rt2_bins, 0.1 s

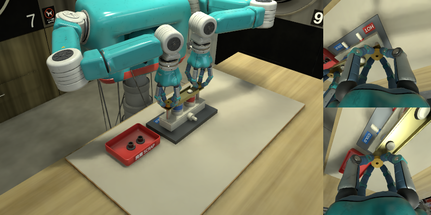R 422 -94 915, 0 0 -100, 99 14 0, 24, tips 0 -18 123, 19 0 123, 0 19 124, -19 0 124. L 380 60 913, 0 0 -100, -53 85 0, 21, tips 0 17 123, 17 0 122, 0 -18 123, -17 0 123. Base. Camera 1110 -539 1477, -69 42 -58, 52 85 -1

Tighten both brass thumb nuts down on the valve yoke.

0 128 128 128 128 128 128 239 128 126 128 127 128 128 128 131 127 125 128 128 128 128 127 128 128 127 243 128 128 128 128 128 128 128 128 128 128 128 128 128 128 128
